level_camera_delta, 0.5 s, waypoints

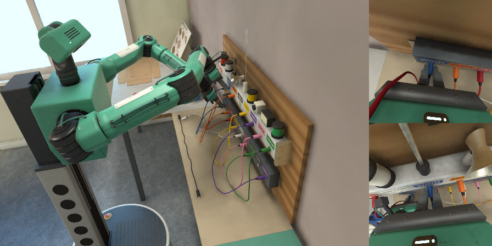R 132 635 1218, 55 83 8, 14 0 -99, 12. L 121 809 1339, 55 83 9, 16 1 -99, 12. Base. Camera 913, -6 56 83, 99 10 0

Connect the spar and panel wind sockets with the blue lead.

R511499501501500498488 L510500502500500499488 B500500500
